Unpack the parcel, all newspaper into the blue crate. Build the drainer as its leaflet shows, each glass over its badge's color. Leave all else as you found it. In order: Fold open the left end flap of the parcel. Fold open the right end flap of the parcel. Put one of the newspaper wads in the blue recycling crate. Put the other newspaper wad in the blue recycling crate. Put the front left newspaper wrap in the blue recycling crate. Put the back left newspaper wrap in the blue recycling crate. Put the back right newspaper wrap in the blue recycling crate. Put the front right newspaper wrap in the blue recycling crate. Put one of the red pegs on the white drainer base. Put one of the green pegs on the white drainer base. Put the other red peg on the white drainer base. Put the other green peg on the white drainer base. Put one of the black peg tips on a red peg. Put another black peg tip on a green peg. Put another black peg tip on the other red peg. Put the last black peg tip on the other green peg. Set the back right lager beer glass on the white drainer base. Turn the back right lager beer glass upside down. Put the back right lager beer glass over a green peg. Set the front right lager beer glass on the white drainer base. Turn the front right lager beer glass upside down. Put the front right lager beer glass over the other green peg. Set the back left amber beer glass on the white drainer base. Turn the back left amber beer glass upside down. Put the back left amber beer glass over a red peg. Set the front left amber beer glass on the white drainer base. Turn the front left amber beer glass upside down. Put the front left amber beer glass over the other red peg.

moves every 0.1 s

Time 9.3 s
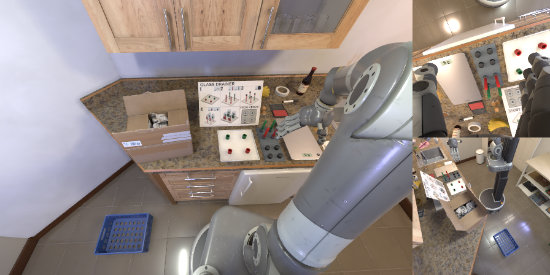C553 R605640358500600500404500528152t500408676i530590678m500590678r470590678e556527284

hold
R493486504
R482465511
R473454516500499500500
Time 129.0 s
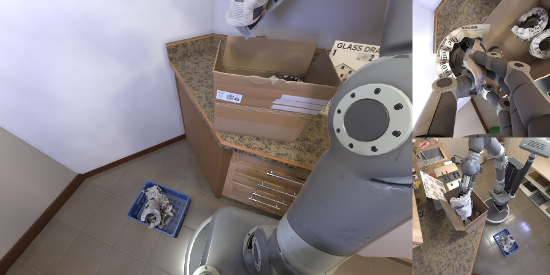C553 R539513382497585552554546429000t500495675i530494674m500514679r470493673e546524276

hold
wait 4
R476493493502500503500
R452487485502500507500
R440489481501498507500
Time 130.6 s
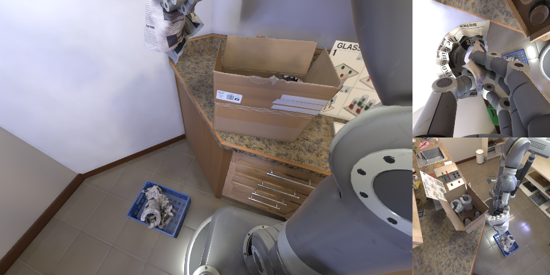C553 R483525362477588542560547435000t500496675i530494674m500514679r470493673e540522264

R467543478494494497500
R469548478494495497500
R470550478494495498500
R472550478494494498500
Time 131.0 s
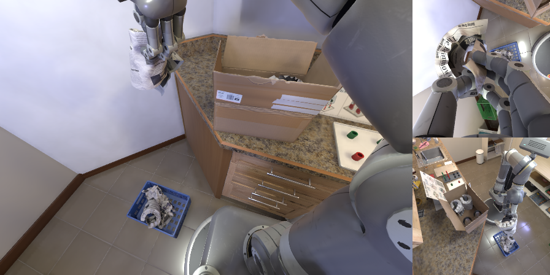C553 R468546352477592533567539436000t500495675i530494674m500515679r470493673e541521259

R473551479494494497500
R474552480494494497500
R475553481494494497500
R480554483494495497500
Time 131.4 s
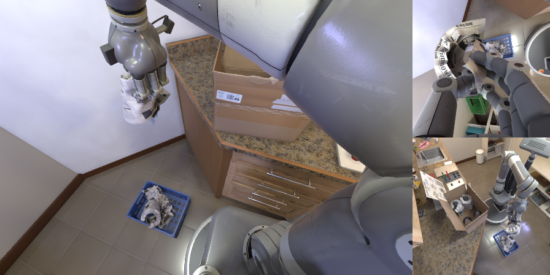C553 R457569343480595522574530440000t500495675i530494674m500515679r470493673e540522259

R482556484495495498500
R486557486497494499500
R489557487499494499500
R491558489500495499500
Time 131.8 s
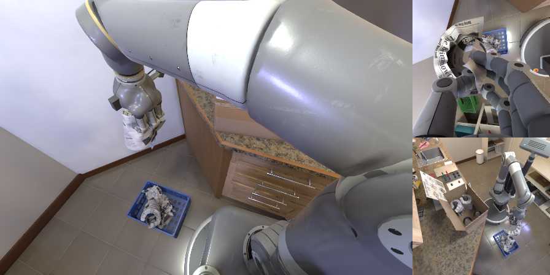C553 R450595336481597516580524445000t500496675i530494674m500515679r470493673e538522261

R493560490500495499500
R497562492500495499500
R499562494500495499500
R500562494501494499500
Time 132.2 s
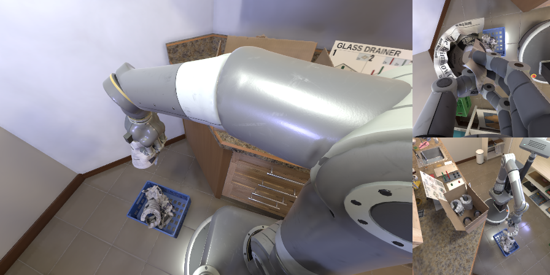C553 R448623332483597514584522451000t500496675i530494674m500515679r470493673e535523267

R499562494501494500500
R499563494500495500500e488508528
R500563495500495499500e485511533
R500562495501495499500
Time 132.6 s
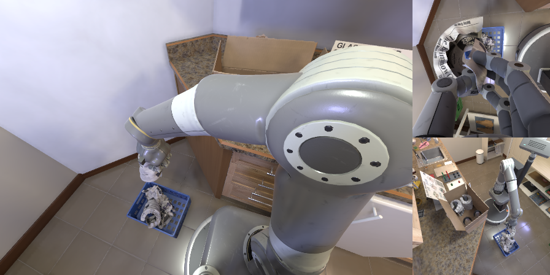C553 R448651329483598512588521458000t500496675i530494674m500515679r470493673e529527279

R499562494501495499500
R499561494501495499500e466517521
R499559495501495499500e460518513
R499558495501495500500e456522510
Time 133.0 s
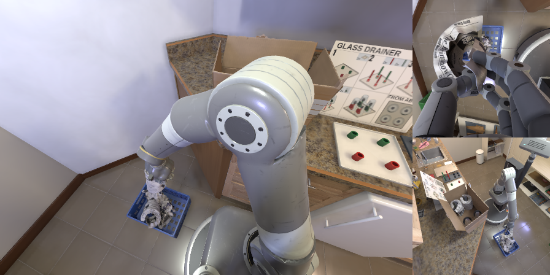C553 R447678326484598511592519465000t500496675i530494674m500515679r470493673e514534289

R500561495501495500500e452527508
R500563495501495499500e450532508
R499563496501494499500e451537508
R499563497501494499500e454542510
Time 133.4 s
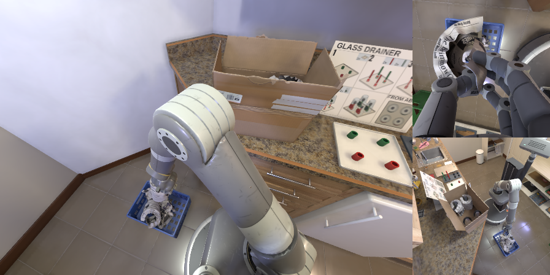C553 R447706323485598510595518473000t500496675i530494674m500515679r470493673e493549294

R499562498501495499500
R499563498501495499500
R497563498501495499500
R497563500501495498500
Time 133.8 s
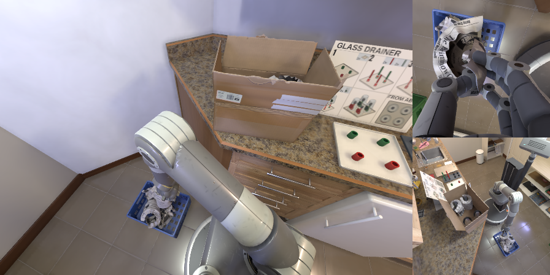C553 R446734322486599509597515480000t500496675i530494674m500515679r470493673e477571301

R497563501500494498500
R496564501499494498500
R495563502499495498500
R495563503499495497500
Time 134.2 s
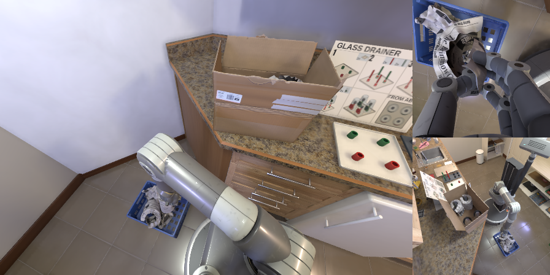C553 R445762322490599506599511488000t500496675i530494674m500515679r470493673e469597306

R495563504499494497500
R495563505499494497500
R495563505499495498500
R495563504499495498500
